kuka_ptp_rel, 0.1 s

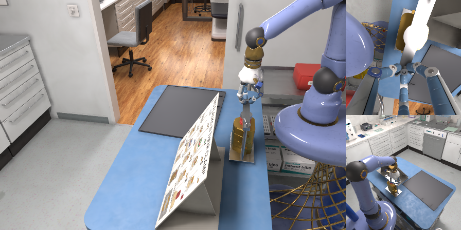R joints -29 -2 -10 124 -1 58 33, 365 103 195, 1 0 -100, 97 -24 1, 16, tips 0 -14 146, 14 8 146, -15 10 148. Torso joints 570. Base. Camera 438 1064 779, 19 -80 -57, -98 -21 -4

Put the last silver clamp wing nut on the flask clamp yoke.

GRIP(18.8)
SET_thumb({thumb_x 0.0, thumb_y -0.9, thumb_z 0.0})
SET_index({index_x 1.4, index_y 0.9, index_z 0.1})
SET_middle({middle_x -1.3, middle_y 1.4, middle_z 0.3})
